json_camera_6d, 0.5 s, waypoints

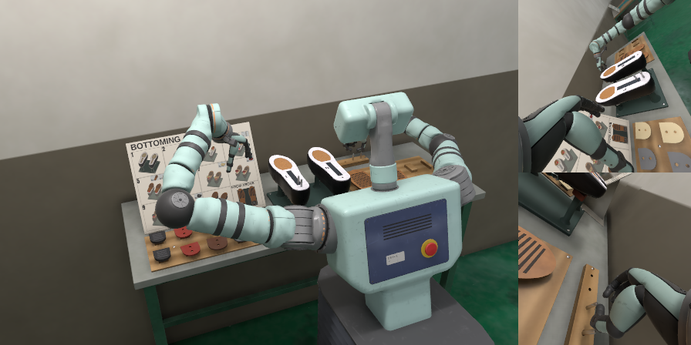R 377 -84 1811, 4 86 51, -99 -3 13, 7, tips 15 25 91, 15 53 92, 6 37 62. L -60 -31 1359, 4 86 51, -58 44 -69, 81, tips 13 10 103, 18 -89 104, 3 -90 105. Base. Camera 913, -4 -86 -51
{"right": {"position": [0.377, -0.084, 1.811], "rotation": [-0.128, 0.513, -0.849, -0.991, -0.031, 0.131], "gripper": 0.007, "thumb": [0.015, 0.025, 0.091], "index": [0.015, 0.053, 0.092], "middle": [0.006, 0.037, 0.062]}, "left": {"position": [-0.060, -0.031, 1.359], "rotation": [0.816, 0.267, -0.513, -0.577, 0.435, -0.691], "gripper": 0.081, "thumb": [0.013, 0.010, 0.103], "index": [0.018, -0.089, 0.104], "middle": [0.003, -0.090, 0.105]}, "base": [0.000, 0.000, 0.000]}

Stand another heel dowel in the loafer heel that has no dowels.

{"right": {"position": [0.376, -0.062, 1.825], "rotation": [-0.128, 0.512, -0.849, -0.991, -0.031, 0.131], "gripper": 0.007, "thumb": [0.015, 0.025, 0.091], "index": [0.014, 0.053, 0.092], "middle": [0.006, 0.037, 0.062]}, "left": {"position": [-0.060, -0.030, 1.360], "rotation": [0.816, 0.267, -0.513, -0.577, 0.435, -0.692], "gripper": 0.081, "thumb": [0.013, 0.010, 0.103], "index": [0.018, -0.089, 0.104], "middle": [0.003, -0.090, 0.105]}, "base": [0.000, 0.000, 0.000]}
